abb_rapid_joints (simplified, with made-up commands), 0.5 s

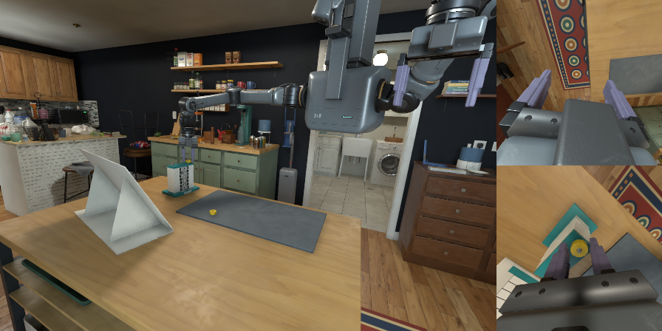R joints 92 75 -106 72 -77 4 24, 430 -621 171, 0 0 -100, -90 44 0, 37. L joints 141 32 -143 77 -83 45 117, 542 374 470, 0 0 -100, 0 -100 0, 94. Torso joints 779. Base. Camera 1086 425 432, -72 -66 -23, -68 73 5
T_ROB_R: MoveAbsJ [92.5,75.2,-106.1,72.4,-77.1,4.5,23.6], v10, fine, tool0;
T_ROB_R: g_MoveTo 37.0;
T_ROB_L: MoveAbsJ [141.4,32.1,-143.2,76.7,-82.6,44.6,117.1], v10, fine, tool0;
T_ROB_L: g_MoveTo 94.0;
Set_torso [779.1];
Set_base [0.0,0.0,0.0];

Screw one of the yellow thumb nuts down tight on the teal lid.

T_ROB_R: MoveAbsJ [97.1,74.9,-112.7,72.9,-75.3,6.3,-40.0], v60, fine, tool0;
T_ROB_L: MoveAbsJ [141.4,32.2,-143.2,76.8,-82.5,44.5,117.2], v10, fine, tool0;
Set_torso [779.9];
